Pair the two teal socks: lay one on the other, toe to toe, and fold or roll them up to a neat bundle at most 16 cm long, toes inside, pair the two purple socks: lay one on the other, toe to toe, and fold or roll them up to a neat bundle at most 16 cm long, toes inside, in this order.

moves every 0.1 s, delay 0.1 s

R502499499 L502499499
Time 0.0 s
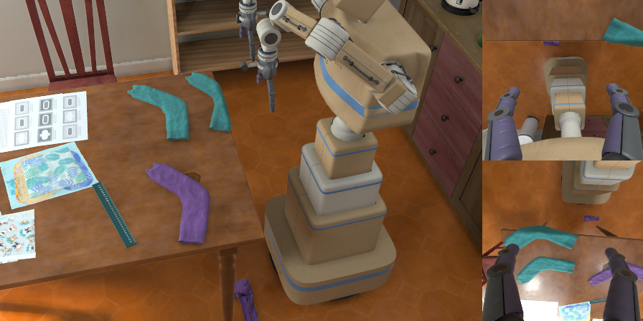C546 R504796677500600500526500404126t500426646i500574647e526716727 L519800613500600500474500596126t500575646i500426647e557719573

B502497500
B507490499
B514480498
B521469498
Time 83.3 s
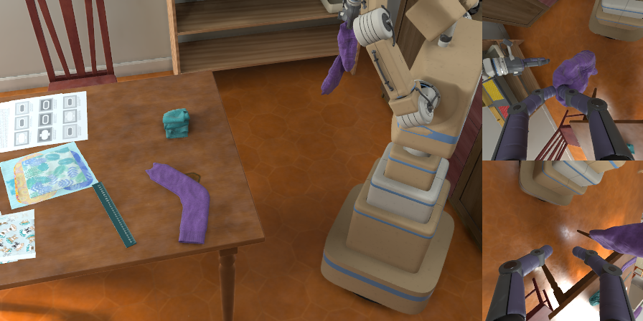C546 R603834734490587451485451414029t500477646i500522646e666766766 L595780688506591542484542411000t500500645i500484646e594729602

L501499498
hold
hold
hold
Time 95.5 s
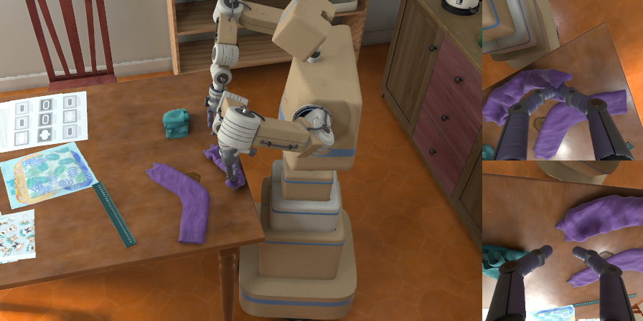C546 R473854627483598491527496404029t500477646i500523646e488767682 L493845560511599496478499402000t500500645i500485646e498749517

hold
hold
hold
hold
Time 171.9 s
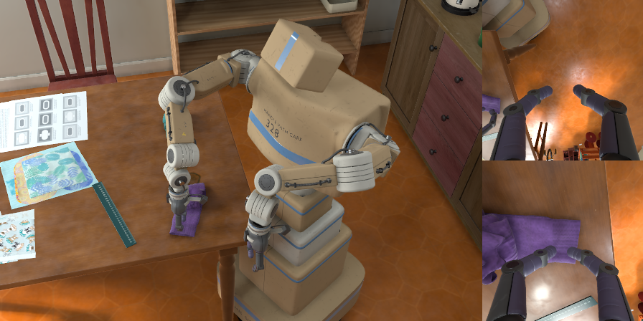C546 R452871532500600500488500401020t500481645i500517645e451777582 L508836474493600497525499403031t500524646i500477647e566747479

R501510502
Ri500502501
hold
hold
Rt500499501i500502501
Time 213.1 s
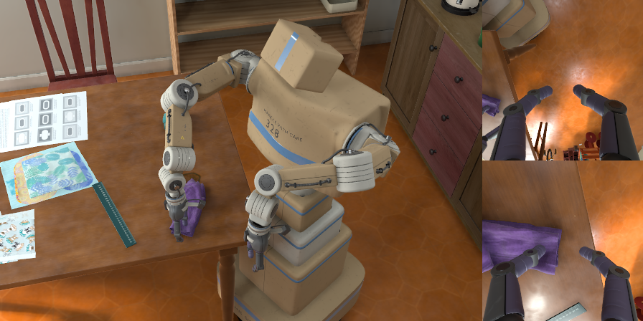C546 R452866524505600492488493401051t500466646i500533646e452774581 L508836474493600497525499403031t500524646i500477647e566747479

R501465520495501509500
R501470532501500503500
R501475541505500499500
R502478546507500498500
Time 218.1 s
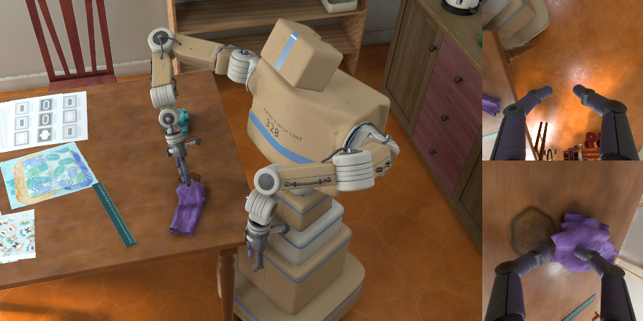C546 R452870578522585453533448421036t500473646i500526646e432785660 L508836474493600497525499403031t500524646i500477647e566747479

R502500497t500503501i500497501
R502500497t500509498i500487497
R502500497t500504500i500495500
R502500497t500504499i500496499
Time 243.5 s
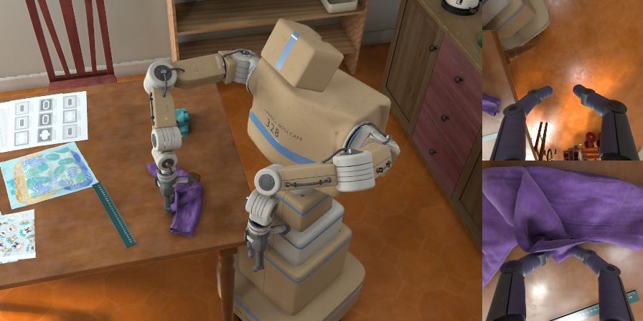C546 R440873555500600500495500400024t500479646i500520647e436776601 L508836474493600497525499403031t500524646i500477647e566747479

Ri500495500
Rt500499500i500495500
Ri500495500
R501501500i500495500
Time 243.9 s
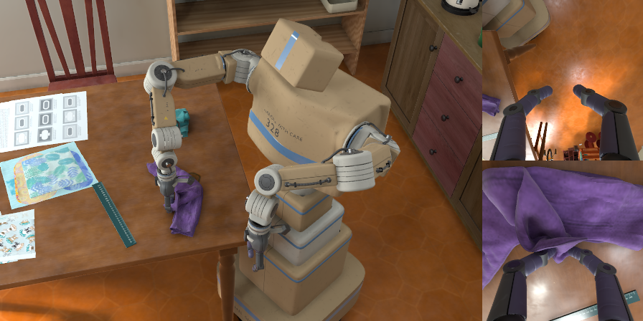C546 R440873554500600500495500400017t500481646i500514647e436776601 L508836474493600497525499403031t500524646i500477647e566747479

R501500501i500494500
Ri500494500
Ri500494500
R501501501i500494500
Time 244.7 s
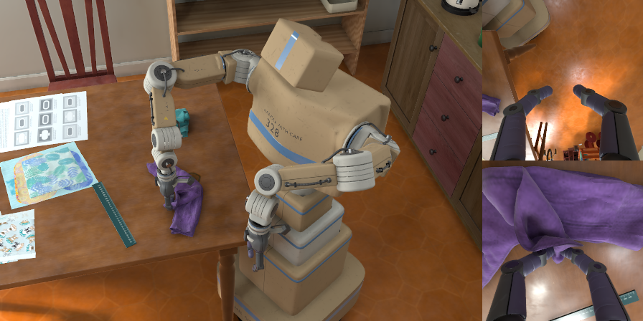C546 R440873554500600500495500400004t500481645i500502646e436776601 L508836474493600497525499403031t500524646i500477647e566747479

Rt500529486i500464471
Rt500529484i500462468
Rt500529484
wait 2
R501492503
R501482504499499500500
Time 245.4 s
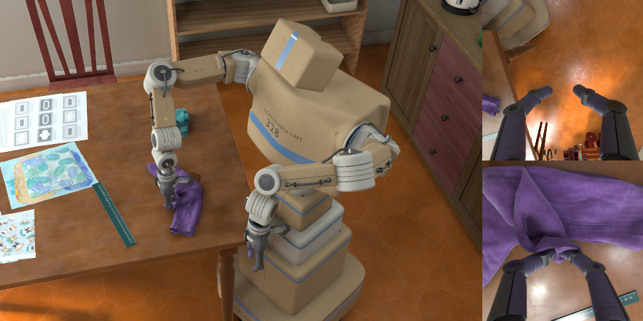C546 R440872555500600500495500400000t500484644i500500645e436776602 L508836474493600497525499403031t500524646i500477647e566747479

R501470507499498500500
R502462510500497500500
R502461517501492500500
R501463523501486500500
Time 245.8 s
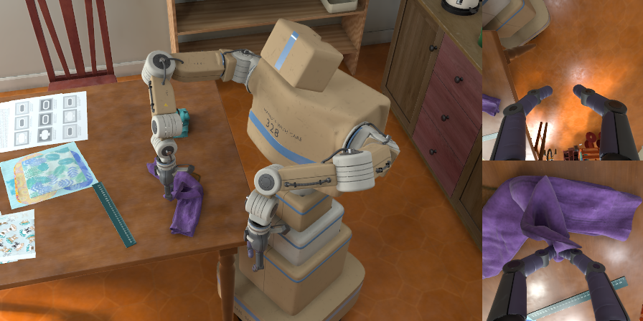C546 R440859559500600499501499400000t500484644i500500645e435767609 L508836474493600497525499403031t500524646i500477647e566747479

R501467530501481500500
R499471535501478500500e499479533
R495479539501476499500e498485536
R490488541501476499500e497493538
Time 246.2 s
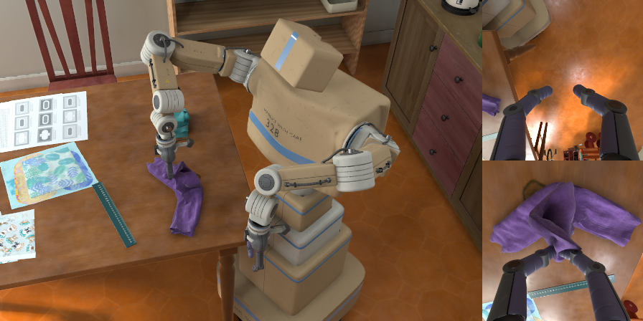C546 R439847572500600500531500405000t500484644i500500645e434759623 L508836474493600497525499403031t500524646i500477647e566747479

R483501541501477499500e495503538
R478513539501479500500e495511533
R475520535501479500500e495515527
R476524530500480500500e496515521
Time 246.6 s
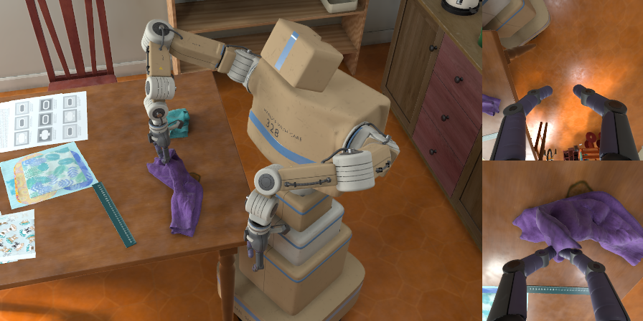C546 R430851588501600500559500420000t500484644i500500645e432762638 L508836474493600497525499403031t500524646i500477647e566748479

R480526524498484499500e496518519
R485527519497488498500e495524518
R490526512496493497500e496524512
R493525508496495496500e497521508
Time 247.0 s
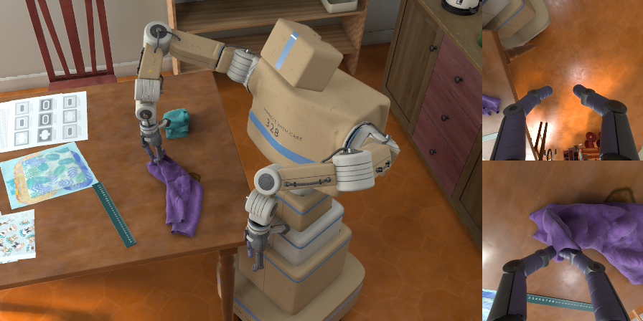C546 R423863596505600497573494432000t500484644i500500645e430771646 L508836475493600497525499403031t500524646i500477647e566747479

R495521505496496496500e497520508
R497516504496497497500e498518508
R499509503e499511504
hold
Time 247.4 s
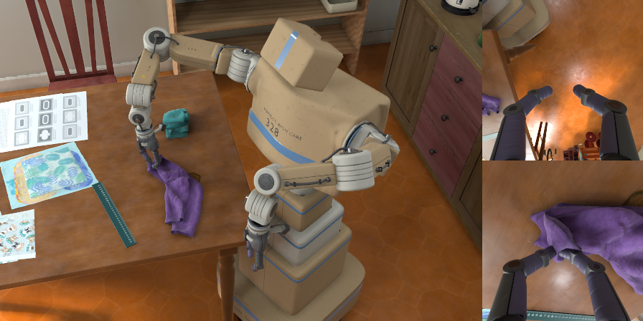C546 R421871598510599492575487435000t500484644i500500645e430778650 L508836475493600497525499403031t500524646i500477647e566747479

hold
hold
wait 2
R501498498
R502498495 B500499498
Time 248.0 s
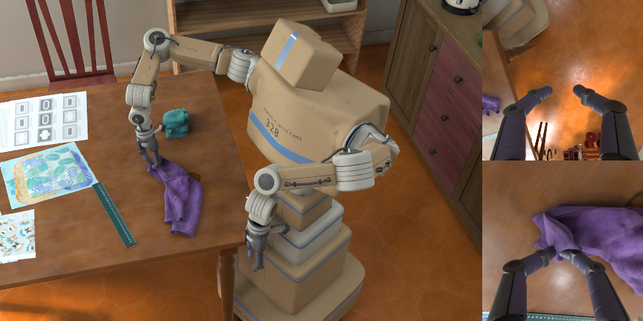C546 R421871598510599492575488435000t500484644i500500645e430778650 L508836474493600497525499403031t500524646i500477647e566747479

R502498492500499500500 B499497495
R502499489500498500500 B498496492
R503499486500497500500 B498495489
R504498482500497500500 B498494487
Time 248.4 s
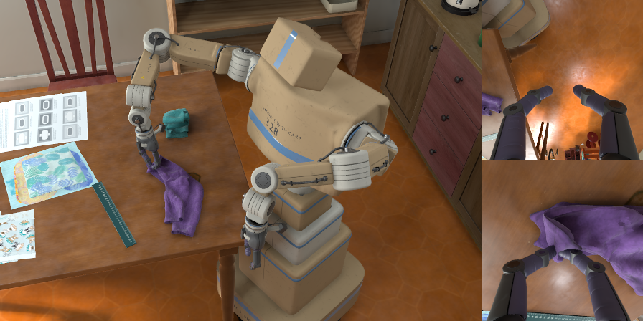C546 R421871598510599493575488435000t500484644i500500645e429777649 L505836477493600497523499403031t500524646i500477647e563747481

R503498478500497500500 B497493485
R503499475500497500500 B497492483
R504499474499496500500 B497491481
R505498471499496500500 B496490479
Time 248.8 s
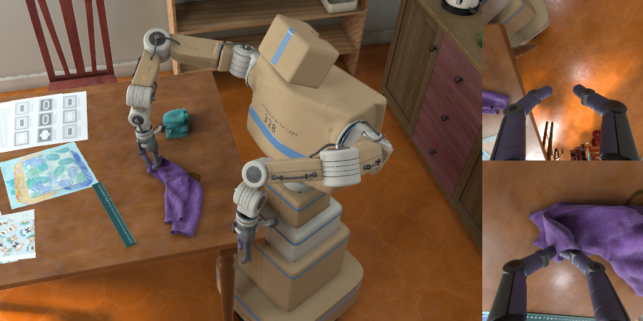C546 R421871597510599492575487435000t500484644i500500645e430777649 L498836482493600497518499402031t500524646i500477647e557747483

R505498469500496501500 B495489477
R505498469500495501500 B496489477
R505498467500495500500 B496488476
R504499465500495500500 B495488476
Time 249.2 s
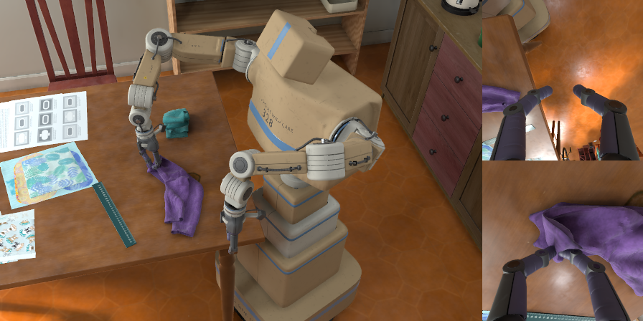C546 R421870597510599493575488435000t500484644i500500645e431777649 L489836491492600498511499401031t500524646i500477647e548747488

R505499466500495500500 B495488475
R506498467499495500500 B496488475
R505498468499495501500e504499467 B496489477
R504499468500496501500 B495489478
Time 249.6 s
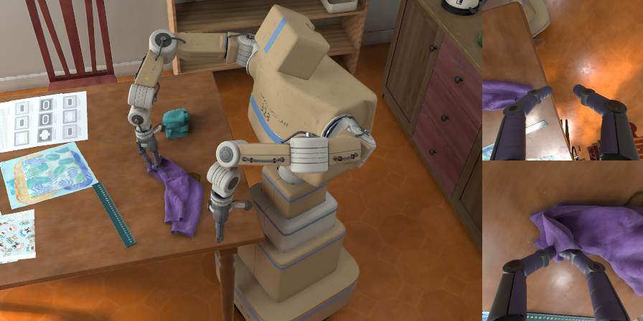C546 R421871597510599492575487436000t500484644i500500645e435778648 L481836501492600498504499400031t500524646i500477647e539747494

R504498469500496501500 B496489478
R505499472500496500500 B496490479
R503499475499496500500 B497491481
R504499477499497500500 B497492483
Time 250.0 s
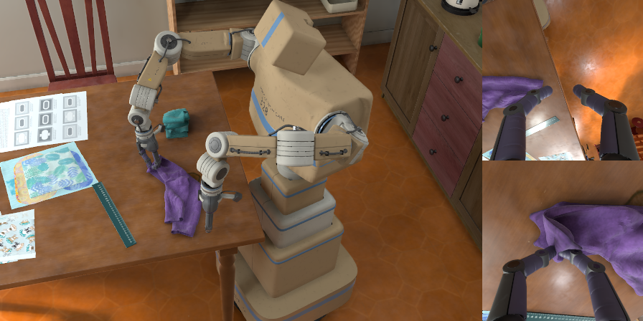C546 R421871597510599493575488435000t500484644i500500645e439778647 L474836510492600499498499400031t500524646i500477647e532747499

R503498480500497500500 B497493485
R503498483500497500500 B497494487
R503498487 B498495490
R503499491500499501500 B499496493
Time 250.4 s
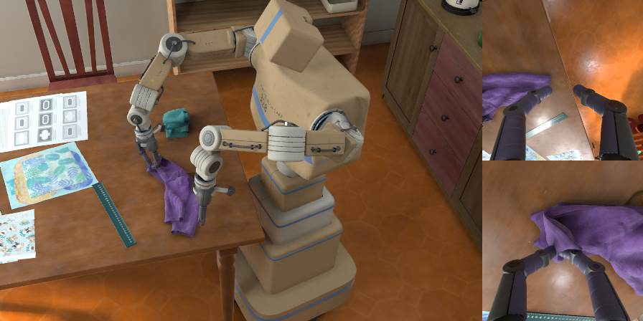C546 R421870598510599492575487435000t500484644i500500645e443779646 L470836515492600499494499400031t500524646i500477647e527747502

R502499495500499501500 B499498496
hold
hold
hold
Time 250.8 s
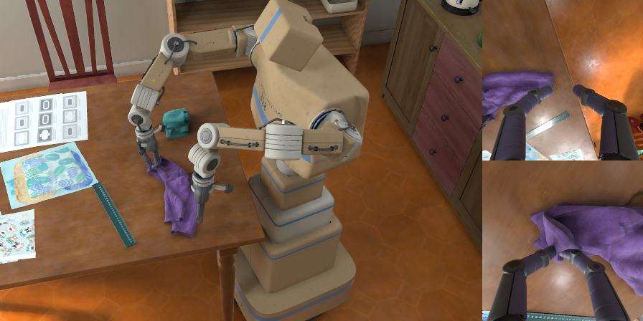C546 R421871598509599492575488435000t500484644i500500645e443780646 L469836516492600499494499400031t500524646i500477647e526747503

hold
L497501505500498501500
L491504511500497502500
L482508520501494503500
L475511527502492503500
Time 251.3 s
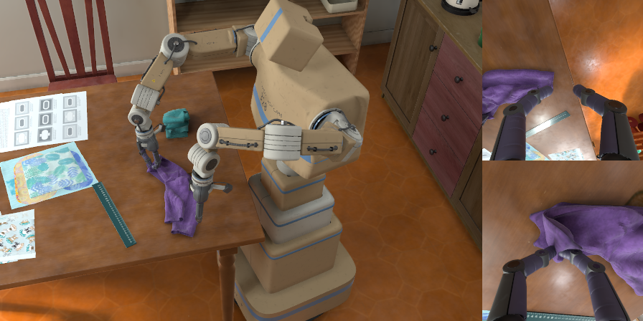C546 R421871597509599492575488435000t500484644i500500645e443779646 L467837519490600499497499400031t500524646i500477647e523749505

L471513531502490504500
L470514532502490505500
L470516532502490506500
L471520531502492506500
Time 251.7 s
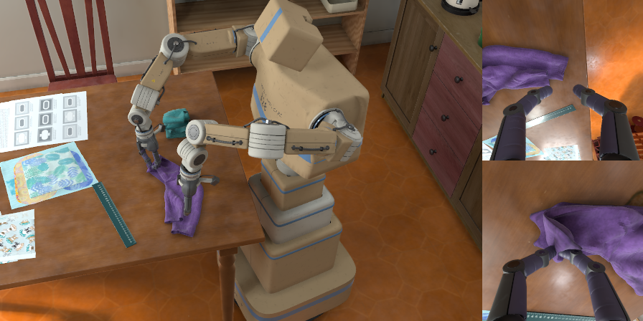C546 R421871598509599492575488435000t500484644i500500645e443779646 L454843531485599500511502401031t500524646i500477647e513756514

L473523530500496509500
L477524526497501511500
L483520520496503509500e489514517
L490513512497503506500
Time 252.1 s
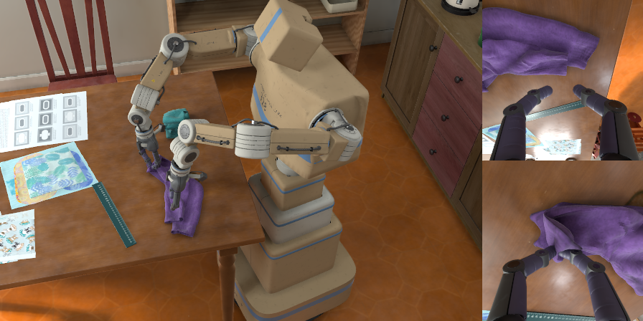C546 R421871598509599492575488435000t500484644i500500645e443779646 L442853543474597498514502401031t500524646i500477647e506764522

L496505505499501504500
hold
L501499500500500501500
hold
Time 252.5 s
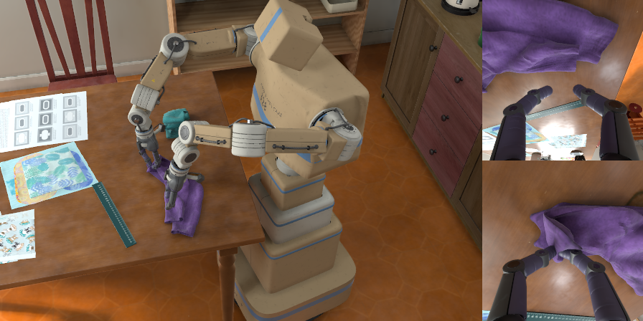C546 R421871598509599492575488435000t500484644i500500645e443779646 L440856545470595497513501401031t500524646i500477647e505765523

hold
hold
hold
L502500500
L502505500500502500500
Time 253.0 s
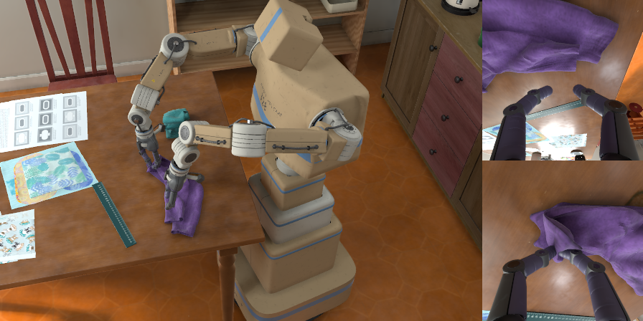C546 R421871598509599492575488435000t500484644i500500645e443779646 L440856545470595497513501401031t500524646i500477647e505765523

L502512501500504500500
L502522502500506500500
L502530503500508500500
L502530503
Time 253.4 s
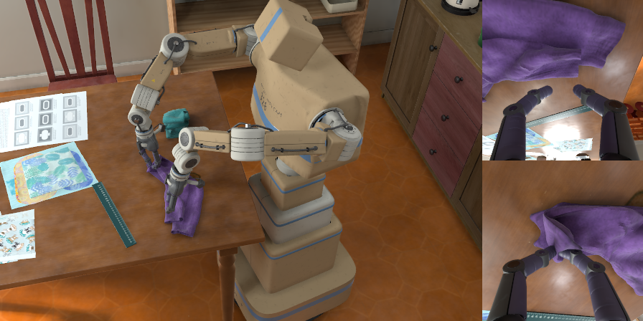C546 R421871598509599492575488435000t500484644i500500645e443779646 L440865546470596499505501400031t500524646i500477647e504771523

L502524501
L501516501
L502511500
L501504500499500501500
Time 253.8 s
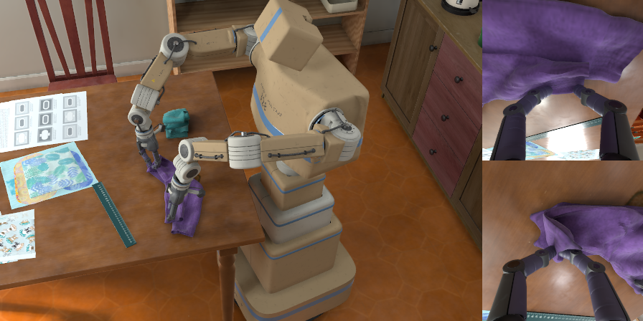C546 R421871598509599492575488435000t500484644i500500645e443779646 L440873546470595500503501400030t500524646i500477647e503777524

hold
hold
L502501499
Lt500495500i500505500
L502501501
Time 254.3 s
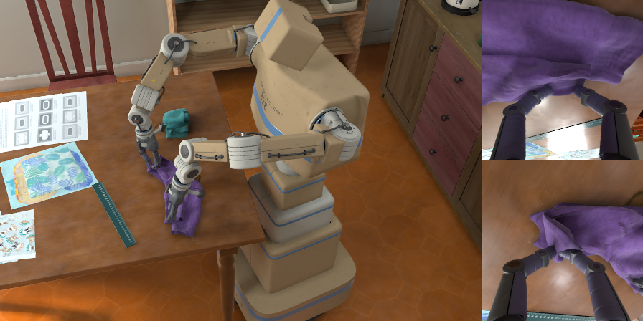C546 R421871598509599492575488435000t500484644i500500645e443779645 L440873546470595499503500400030t500523646i500477646e503777524

L501501503
L502501504t500496500i500504500
L502501504t500496500i500504500
L502501504t500496500i500504500
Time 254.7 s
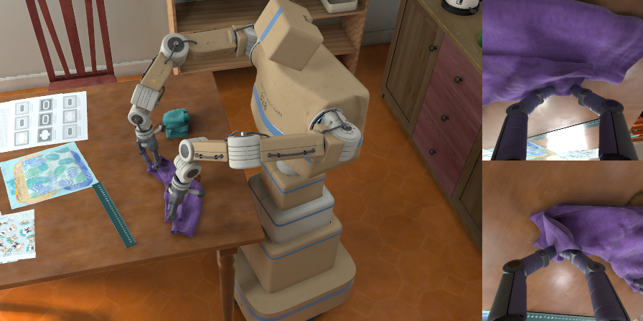C546 R421871598509599492575488435000t500484644i500500645e443779645 L440873547469595499503500400019t500518646i500483646e502777524

L502501504t500496500i500504500
L502501504t500496501i500503501
L502501505t500496501i500503501
L502501505t500496500i500504500
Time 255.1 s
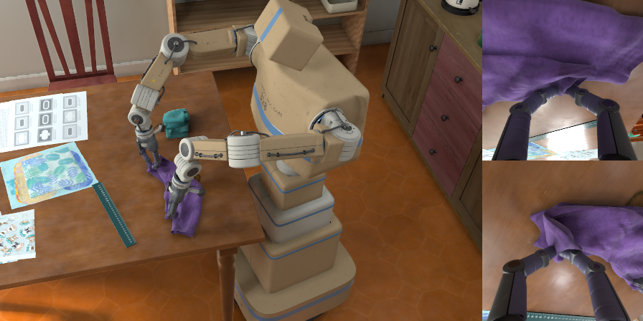C546 R421871598509599492575488435000t500484644i500500645e443779645 L440873549469595499503500400009t500513646i500488646e502777525

L501502505t500495500i500504500
L502501503t500495500i500504500
Lt500496500i500504500
Lt500501500i500504500
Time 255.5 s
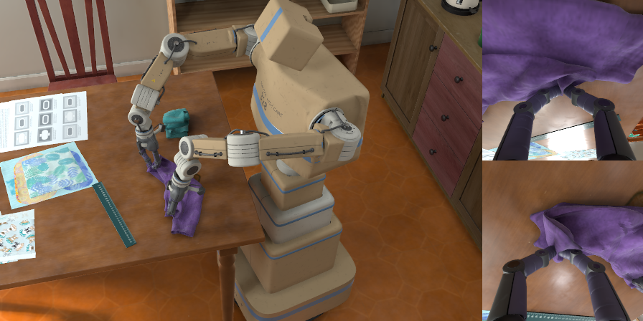C546 R421871598509599492575488435000t500484644i500500645e443779645 L440873550469595499503500400001t500509646i500491647e502777526

Li500505500
Li500506500
Li500506500
L502502499t500487494i500517491
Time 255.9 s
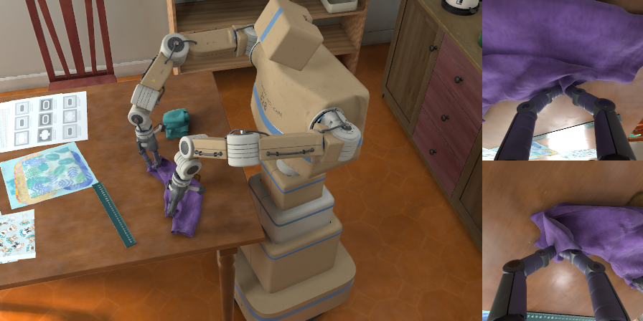C546 R421871598509599492575488435000t500484644i500500645e443779645 L440873550469595499503500400000t500512647i500495647e502777526

R502497500 L502501499501500499500t500475487i500532478
R503491500499500500500 L503494499502501498500t500466478i500543464
R505483501498500500500 L505484500503501497500t500467479i500543465
R508473502496500500500 L507471501505501495500
R511465502495500500500 L510462501506501493500
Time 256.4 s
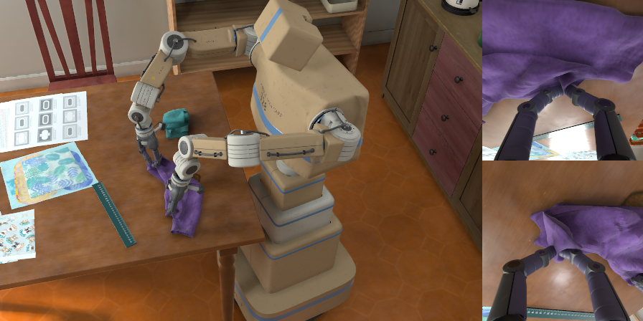C546 R422866598509599490575487436000t500484644i500500645e442776650 L441869550472596502502503400000t500510646i500494647e503774524

R515460502495499500500 L514457500507502492500
R518460501495499500500 L517457498506502492500
R520460500495499500500 L519457496507502492500
R522460499495500500500 L521457495507502494500
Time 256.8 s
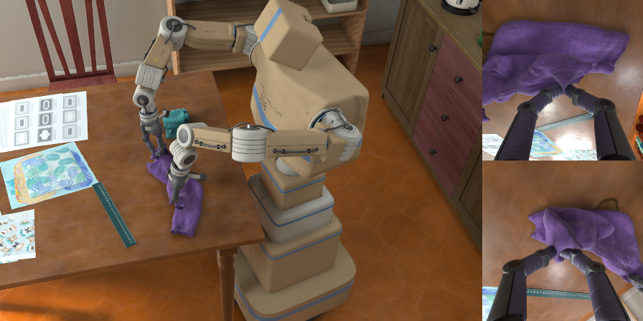C546 R427851598509598483576482437000t500484644i500500645e442767660 L446853550482598511500512401000t500510646i500494647e507763519

R525461499495500500500 L524458494509503496500e519477478
R528463498495500499500 L527460493510503498500e524478473
R534470498496501498500 L532469491508505498500e525485471
R539478497496502498500e503491510 L535477489506506499500e525490471
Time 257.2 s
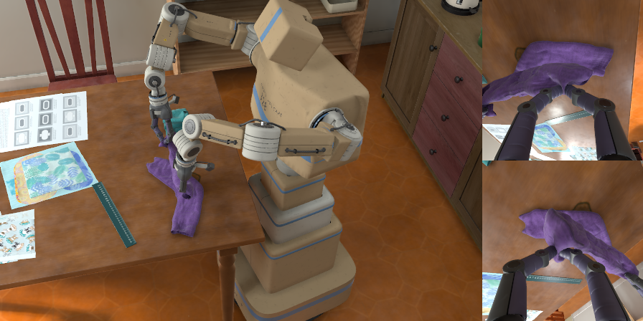C546 R438836597509597476576478439000t500484644i500500645e443761668 L456836548487596524497524403000t500510646i500494647e517754508

R534488497497502498500 L530488490503506499500
R525495498 L521495493502505499500
R513499499500501499500 L511499497
hold
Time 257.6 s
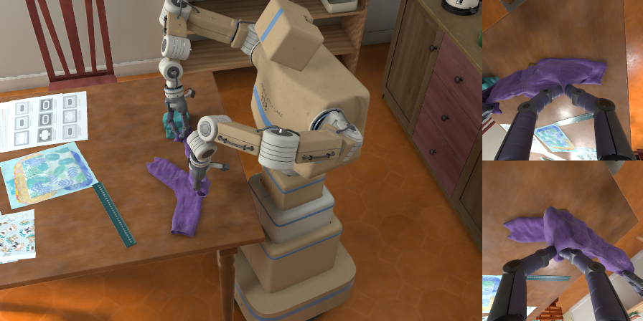C546 R450831596509596472574475438000t500484644i500500645e444760670 L467832545490595529490528405000t500510646i500494647e524753501

hold
hold
hold
hold
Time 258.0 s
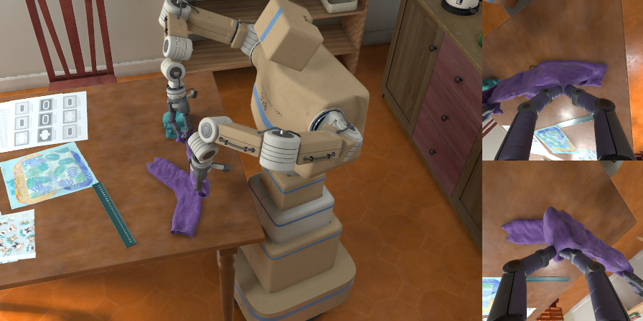C546 R450831596509596472573474437000t500484644i500500645e444760670 L467832545491595529490528405000t500510646i500494647e524753501

hold
hold
hold
R503506500 L502506500
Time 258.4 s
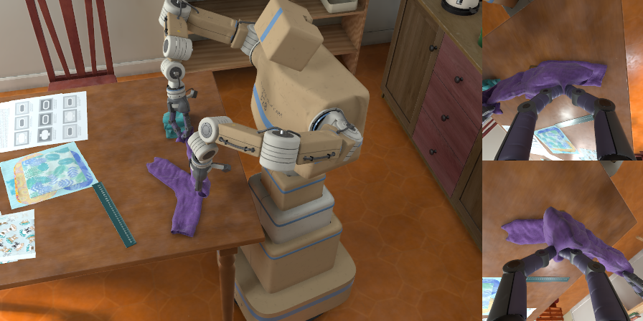C546 R450831596510596472573474437000t500484644i500500645e444760670 L467832545491595529490528405000t500510646i500494647e524753501

R504515500 L503515500499501500500
R500526499501500500500 L499526498498501500500
R494533497502500500500 L493532496497501501500
R485535495503499501500 L485534494496501501500
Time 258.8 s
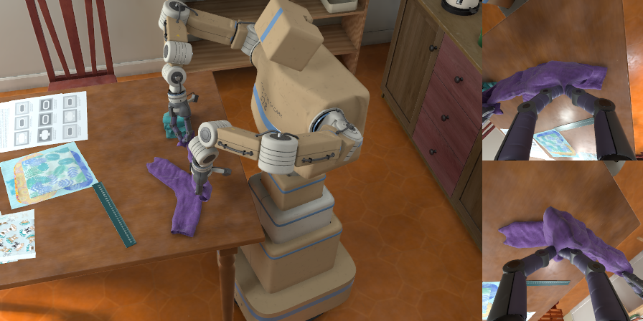C546 R450840596510596473573475437000t500484644i500500645e442765667 L467840544491596528489527404000t500510646i500494647e521758501

R479533493504499502500 L478531492495501501500
R475531492504500503500 L475530492495500501500
R476528493504500503500 L477527492494500501500
R479527494504500503500 L479526493494500502500
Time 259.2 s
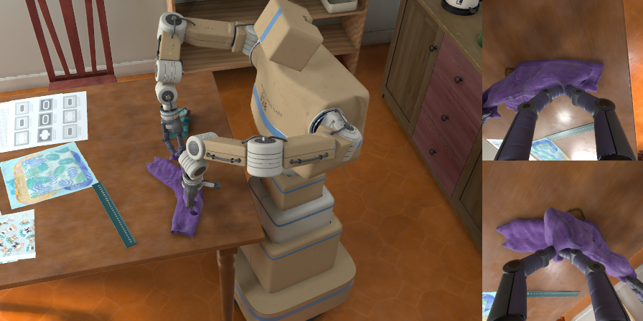C546 R441854593508597479574480436000t500484644i500500645e441772658 L457854541491597522488521403000t500510646i500494647e512766508

R482525495504500504500 L482524494494500502500
R485523496505500504500 L485523494493499502500
R487521496505500504500 L487521495493500501500
R489519497504500503500 L490518496495500502500
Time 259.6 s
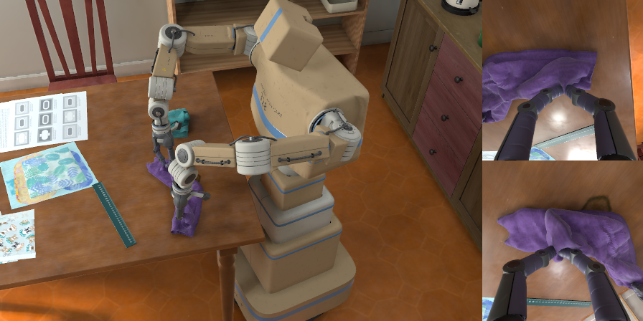C546 R433865591504599486575487435000t500484644i500500645e442777649 L450864538490599513487512401000t500510646i500494647e506773516

R491515498503500503500 L492515497
R496507499502500502500 L496507498499499502500
L500502499
hold
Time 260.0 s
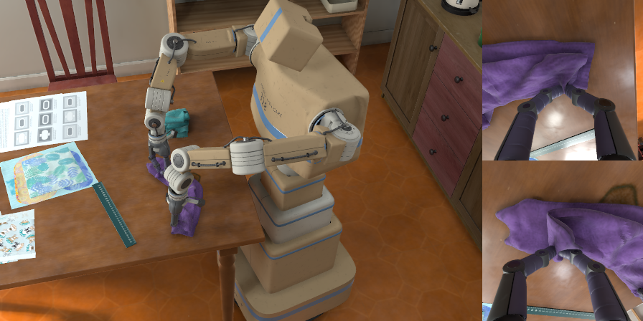C546 R429870590501599490576492435000t500484644i500500645e443780645 L446870537488599510488508401000t500510646i500494647e505776518

hold
hold
R501499500
R503495500e502495497 L503495500
R506488500499500500500 L505488501500501499500
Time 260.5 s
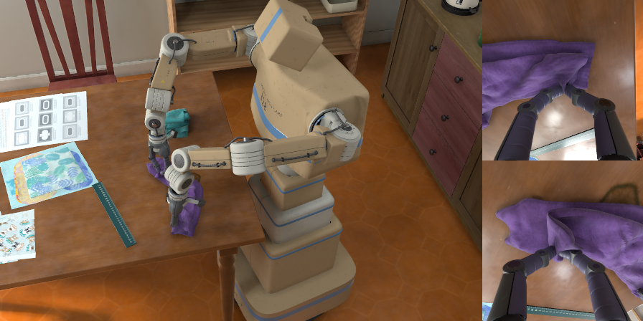C546 R429870590501599490576492435000t500484644i500500645e444779645 L446870537488599510488508401000t500510646i500494647e505776518

R510478502497500499500 L509478502502501499500
R514468503495500497500 L513468504505501499500e509478490
R519461503494500497500 L517461505506501499500
R523460504494500497500 L522461506507501498500
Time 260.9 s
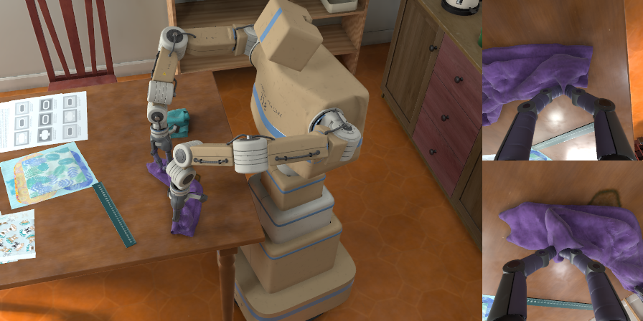C546 R434860590503599484575487435000t500484644i500500645e442772653 L450860538489598514487512402000t500510646i500494647e509767513

R526462506495500497500 L526462507507500498500
R529462508495500497500 L528462508507500499500
R531464508496500497500 L530464509506500499500
R531464509496500497500 L531465510506501499500
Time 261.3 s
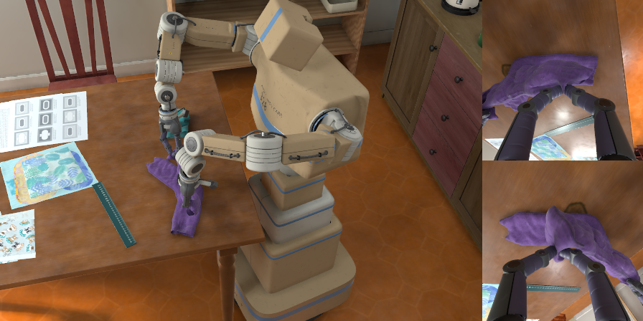C546 R444845593506597477575480437000t500484644i500500645e442765663 L460845541490597523486521403000t500510646i500494647e519758504

R532473509496500498500e503488516 L532473510505501499500
R533486510498500498500e502493511 L533486510
R526503508e499502504 L526503508502500498500
R513518503 L513518504
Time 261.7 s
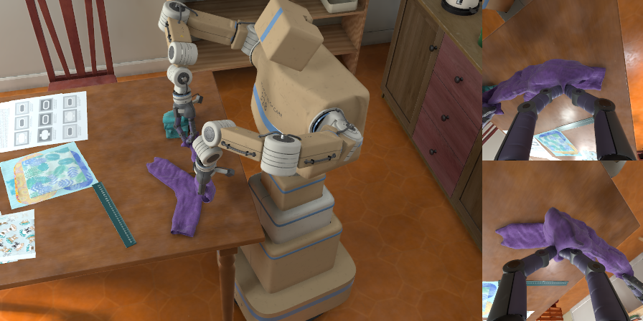C546 R457836596508596473574476437000t500484644i500500645e443762668 L473836545490596528486526405000t500510646i500494647e526755497

R496527499 L497526499499500499500
R483528495502500500500 L483528495
R475524493503500501500 L475524493497500500500e479512517
R471522491503500502500 L471523492496500500500
